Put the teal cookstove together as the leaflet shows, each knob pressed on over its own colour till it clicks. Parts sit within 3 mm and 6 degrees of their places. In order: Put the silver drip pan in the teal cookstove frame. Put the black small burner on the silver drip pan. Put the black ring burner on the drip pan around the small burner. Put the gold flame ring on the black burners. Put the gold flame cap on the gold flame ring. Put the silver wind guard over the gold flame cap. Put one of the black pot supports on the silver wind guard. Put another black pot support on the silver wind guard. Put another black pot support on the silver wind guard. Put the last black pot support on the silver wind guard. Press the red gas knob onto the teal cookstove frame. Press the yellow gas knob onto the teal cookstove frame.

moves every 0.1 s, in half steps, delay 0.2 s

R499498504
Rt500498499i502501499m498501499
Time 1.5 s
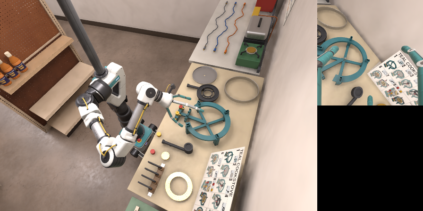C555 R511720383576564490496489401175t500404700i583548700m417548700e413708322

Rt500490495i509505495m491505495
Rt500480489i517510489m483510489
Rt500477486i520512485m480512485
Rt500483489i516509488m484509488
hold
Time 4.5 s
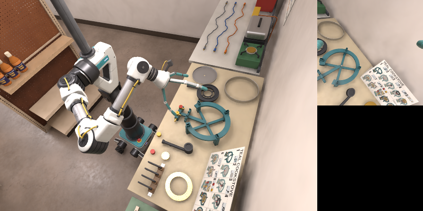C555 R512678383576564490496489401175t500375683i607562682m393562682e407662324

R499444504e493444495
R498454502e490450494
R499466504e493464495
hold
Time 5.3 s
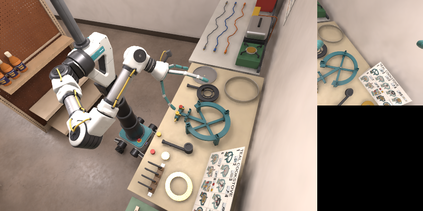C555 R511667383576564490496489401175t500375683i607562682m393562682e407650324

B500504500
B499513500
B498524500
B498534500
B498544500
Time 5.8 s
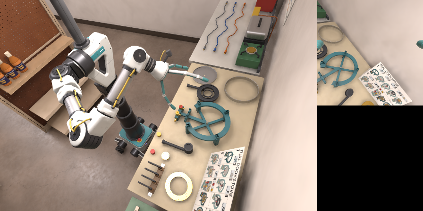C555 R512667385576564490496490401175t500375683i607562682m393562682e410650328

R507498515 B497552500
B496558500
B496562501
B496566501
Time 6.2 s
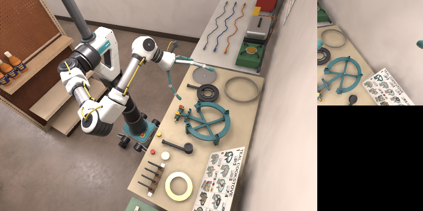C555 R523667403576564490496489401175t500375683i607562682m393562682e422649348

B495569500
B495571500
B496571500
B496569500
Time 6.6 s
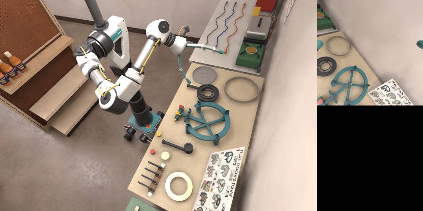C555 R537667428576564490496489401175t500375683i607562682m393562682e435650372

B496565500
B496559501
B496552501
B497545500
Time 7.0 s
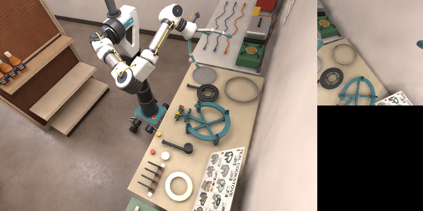C555 R551667453576564490496489401175t500375683i607562682m393562682e447650395

B498536500
B498527500
B499517500
hold
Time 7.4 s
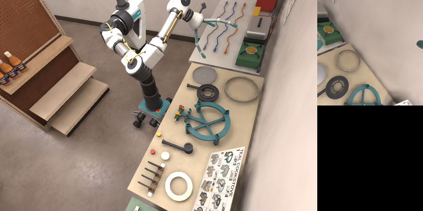C555 R560667468576564490496489401175t500375683i607562682m393562682e454650408

hold
hold
hold
hold
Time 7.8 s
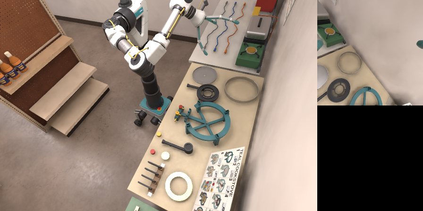C555 R561667470576564490496489401175t500375683i607562682m393562682e455650409

hold
hold
hold
hold
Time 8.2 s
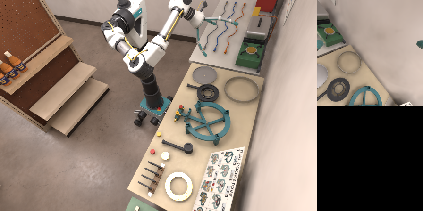C555 R560667469576564490497489401175t500375683i607562682m393562682e456650410

hold
R499500504t500501500i499499500m501499500
R498508509500500502500t500507502i494496503m506496503
R500522516501500506500t500513507i490494508m510494508
R498548529503500512500t500513508i489494509m511494509
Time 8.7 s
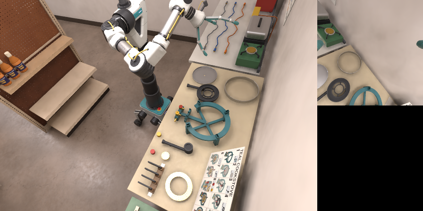C555 R561667470576564490496489401175t500377683i606561683m394561683e456650410

R499574541504500518500t500512509i489494509m511494509
R498596554505500523500t500512508i488493509m512493509
R497610560506500527500t500512507i489493507m511493507
R498616562507502529500t500513505i489494505m511494505
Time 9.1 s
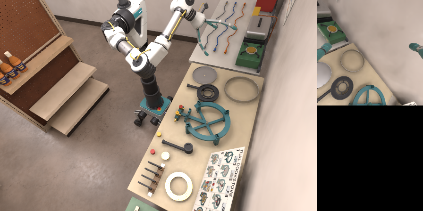C555 R560676474571569492497491400175t500394694i593554693m407554693e461653413

R498620562507502529500t500503501i495497502m505497502
R498620564507500529500t500516504i480488506m520488506
R496620564507500529500t500502501i498499501m502499501
R498618564507500529500t500513503i485491504m515491504
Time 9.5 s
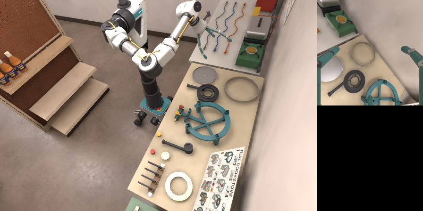C555 R559696484559580494498494400175t500406699i581547700m419547700e468661419

R498620562507500529500t500495498i507504497m493504497
R498620562508502527500t500505501i493496501m507496501
R498622562508502527500t500493497i509505496m491505496
R498620562506502527500
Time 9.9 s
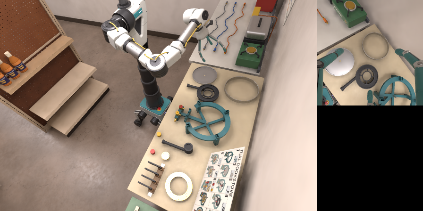C555 R558717494545589498498498400155t500414701i572541702m428541702e475669427

R498620562504500528500t500495498
R498622562504500526500e527564564
R498622562501500524500
R498624562501502522500
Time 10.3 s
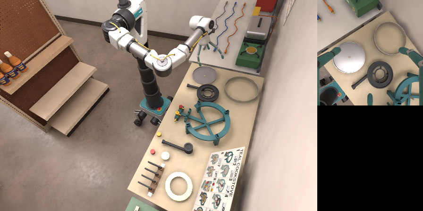C555 R557738504530595501497502400167t500410699i578545699m422545699e481679437

R498622562501502522500
R497624560499502523500
R497624560499502521500
R497624560497502521500
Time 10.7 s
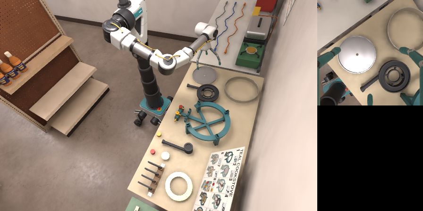C555 R556758514516599502496502400167t500410699i578545699m422545699e485688449

R497624558498502519500
R496616548498502517500
R497606533498502511500
R499582521
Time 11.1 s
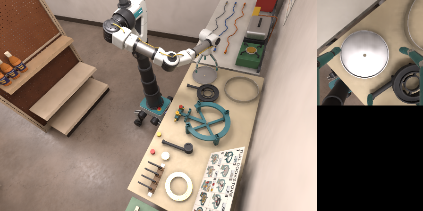C555 R555779523504600500495500400167t500410699i578545699m422545699e488696465

R498558511
R499532504
hold
R498502500500500500500
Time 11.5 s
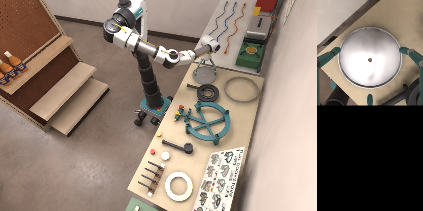C555 R555793527500600500494500400167t500410699i578545699m422545699e488700472

R498498500
R498498500
hold
R500504502500498500500
R500512502500496500500
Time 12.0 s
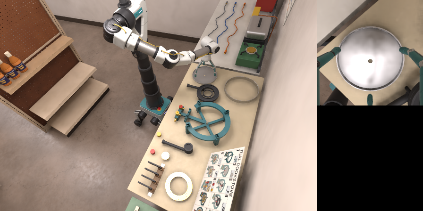C555 R555794526500600500494500400167t500410699i578545699m422545699e488700472

R502526502
R502540502500496498500
R502546502500496498500
R500542502
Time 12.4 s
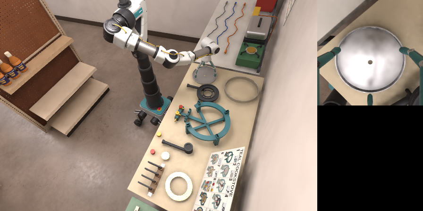C555 R556798526500600500496500400167t500410699i578545699m422545699e488701474

R498530502t500495500i504503500m496503500
R498516502500500500500t500490498i509506498m491506498
Rt500487495i511507495m489507495
R500504500500502500500t500487494i512507494m490506495
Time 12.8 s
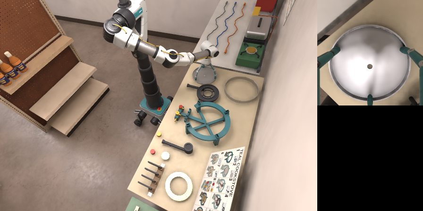C555 R556803527500600500498500400175t500406699i581547699m417548699e487703476

Rt500485493i514508493m488507494
Rt500484493i516510493m486508494
Rt500482493i517511492m485509493
R498502502502502500500t500480492i519513491m483510492
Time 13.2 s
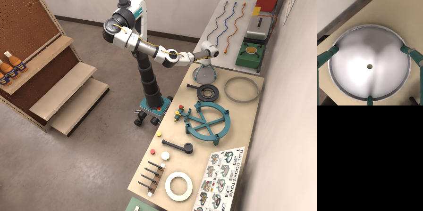C555 R556804526500600499497499400175t500405698i581546699m418547698e487703477

Rt500479491i521514490m482511491
R498502502502504500500t500477490i523516488m480512490
Rt500476489i524517487m478513489
Rt500474488i526519486m476514488
Rt500473487i528520484m474515486
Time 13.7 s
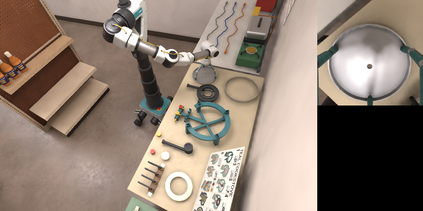C555 R556804526500600499496499400175t500404698i582545699m418547698e487703477

R498502502502502500500t500472487i529521483m473516485
R498496502i531523482m471517484
R498482502t500471487i532524480m469518483e496504491
R500456502502502500500i534526479m468519482e500494480
R500422500i536527477m466521480
R500394502t500473487i538527476m465522479
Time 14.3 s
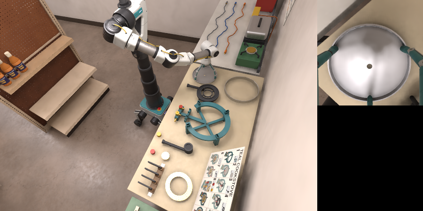C555 R556802527500600500495500400175t500402697i581546699m418546698e487703475

R498372502i539528474m463523478
R496366493i540528473m461523476
R495366479i541529472m460524475
R492390448m460524474
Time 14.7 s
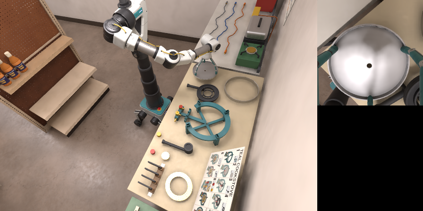C555 R556783526501600500495500400175t500403698i581547699m418548698e489696468

R489426414m459524473
R486462384m458524472
R486484366i542527472e458496405
R485494362
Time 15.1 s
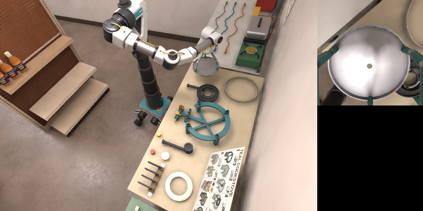C555 R555769515501600500495500400175t500404698i581548699m417548698e487690455

R485496362
R485498362
R485498362i543526472
R485498362m458524473
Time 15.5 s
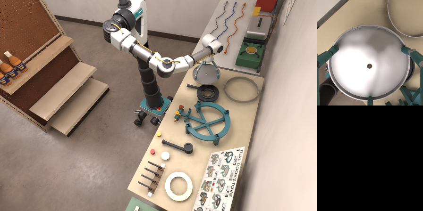C555 R552769491501600500495500400175t500404698i581548699m417548697e479690440

R486496364
R486496364
R486496364
R486496364i543525472
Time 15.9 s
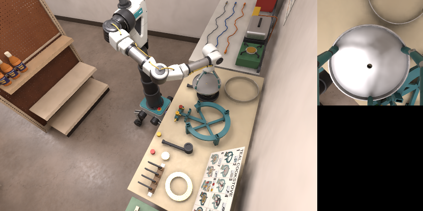C555 R549769468500600500495500400175t500404698i581548699m417548698e470687428

R485496362
R486496364
R486496364
R486496364i543525472
